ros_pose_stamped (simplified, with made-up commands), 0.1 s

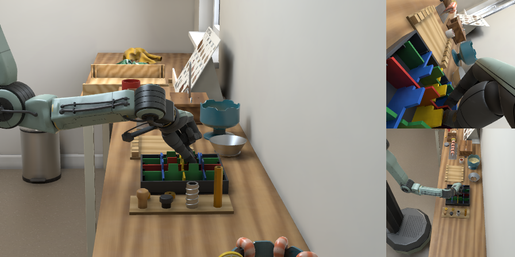R 639 92 62, 49 16 -86, 0 98 19, 0, tips 19 44 148, 22 65 151, 8 54 76, -14 52 68. Camera 660 -1510 591, -1 96 -27, 100 2 2
pose: {position: {x: 0.6392, y: 0.0917, z: 0.0616}, orientation: {x: 0.025, y: 0.964, z: 0.091, w: 0.250}}
gripper: {position: 0.0000}
thumb: {thumb_x: 0.0191, thumb_y: 0.0442, thumb_z: 0.1484}
index: {index_x: 0.0221, index_y: 0.0654, index_z: 0.1508}
middle: {middle_x: 0.0084, middle_y: 0.0541, middle_z: 0.0757}
ring: {ring_x: -0.0135, ring_y: 0.0515, ring_z: 0.0677}

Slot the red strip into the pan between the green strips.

pose: {position: {x: 0.6391, y: 0.0916, z: 0.0620}, orientation: {x: 0.025, y: 0.964, z: 0.091, w: 0.250}}
gripper: {position: 0.0015}
thumb: {thumb_x: 0.0202, thumb_y: 0.0391, thumb_z: 0.1484}
index: {index_x: 0.0216, index_y: 0.0714, index_z: 0.1503}
middle: {middle_x: 0.0084, middle_y: 0.0536, middle_z: 0.0776}
ring: {ring_x: -0.0135, ring_y: 0.0510, ring_z: 0.0692}
